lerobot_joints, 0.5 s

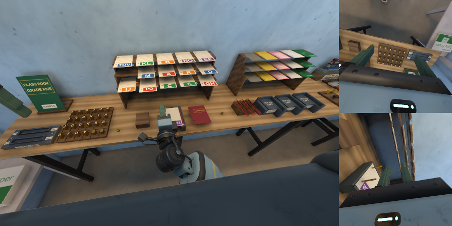R joints 36 9 -55 120 -55 -67 146, 489 -25 1012, 100 2 0, 0 1 100, 28. L joints 132 70 -83 114 -71 112 -132, 383 368 1172, 0 0 -100, 0 100 0, 110. Torso joints 459. Base. Head -8 49. Camera 158 -11 1373, 65 -9 -76, -14 -99 0
{"right_j1.pos": 35.6, "right_j2.pos": 8.6, "right_j3.pos": -55.3, "right_j4.pos": 120.0, "right_j5.pos": -54.8, "right_j6.pos": -67.4, "right_j7.pos": 146.3, "right_grip.pos": 25, "left_j1.pos": 132.1, "left_j2.pos": 70.4, "left_j3.pos": -82.6, "left_j4.pos": 113.6, "left_j5.pos": -70.9, "left_j6.pos": 112.5, "left_j7.pos": -132.3, "left_grip.pos": 100, "t1.pos": 459.3, "forward.pos": 0.0, "left.pos": 0.0, "turn_left.pos": 0.0, "pan.pos": -8.1, "tilt.pos": 49.1}

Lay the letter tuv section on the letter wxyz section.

{"right_j1.pos": 50.1, "right_j2.pos": -6.4, "right_j3.pos": -52.5, "right_j4.pos": 101.1, "right_j5.pos": -49.9, "right_j6.pos": -67.0, "right_j7.pos": 143.5, "right_grip.pos": 25, "left_j1.pos": 132.1, "left_j2.pos": 70.4, "left_j3.pos": -82.6, "left_j4.pos": 113.6, "left_j5.pos": -70.9, "left_j6.pos": 112.4, "left_j7.pos": -132.4, "left_grip.pos": 100, "t1.pos": 459.3, "forward.pos": -0.1, "left.pos": -0.1, "turn_left.pos": 0.0, "pan.pos": -8.1, "tilt.pos": 49.1}
